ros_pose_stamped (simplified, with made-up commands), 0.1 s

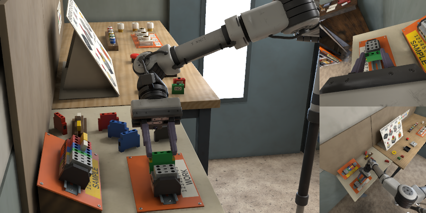R 731 442 73, -7 82 -57, 100 7 -1, 43. Base. Camera 811 1336 539, -8 -92 -38, -100 8 1
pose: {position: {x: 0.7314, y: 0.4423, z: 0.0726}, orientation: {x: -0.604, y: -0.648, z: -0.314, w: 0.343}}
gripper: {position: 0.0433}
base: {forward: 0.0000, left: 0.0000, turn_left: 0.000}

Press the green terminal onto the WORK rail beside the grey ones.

pose: {position: {x: 0.7313, y: 0.4446, z: 0.0700}, orientation: {x: -0.604, y: -0.648, z: -0.315, w: 0.342}}
gripper: {position: 0.0323}
